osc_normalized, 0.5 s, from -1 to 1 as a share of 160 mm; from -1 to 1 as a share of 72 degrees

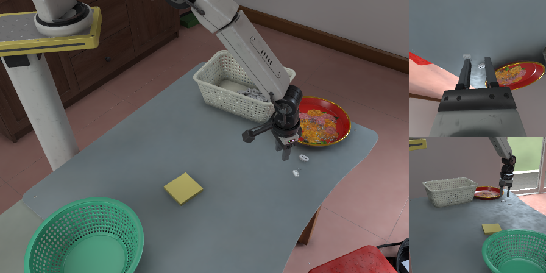R 628 -225 74, 6 7 -100, -24 97 6, 25. Camera 353 -905 832, 7 71 -70, 99 -12 -3

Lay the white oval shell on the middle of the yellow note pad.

[0.174, 0.100, -0.030, -0.211, 0.007, 0.642, 0.26]
